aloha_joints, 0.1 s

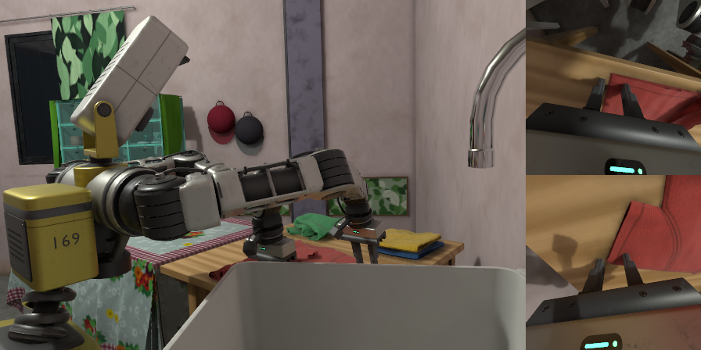R joints 98 28 -118 61 -79 58 -152, 630 -227 20, 28 2 -96, -6 100 0, 33. L joints 95 -17 -103 79 91 -78 99, 353 -161 21, 12 1 -99, -7 100 1, 30. Torso joints 235. Base. Camera -309 -838 400, 68 72 -12, 72 -69 -5
[1.661, -0.291, -1.795, 1.376, 1.587, -1.368, 1.736, 0.28, 1.718, 0.486, -2.066, 1.062, -1.372, 1.019, -2.656, 0.30, 0.235, 0.000, 0.000, 0.000]

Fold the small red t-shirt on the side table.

[1.656, -0.292, -1.798, 1.375, 1.583, -1.365, 1.736, 0.27, 1.712, 0.485, -2.066, 1.061, -1.375, 1.014, -2.655, 0.30, 0.235, 0.000, 0.000, 0.000]
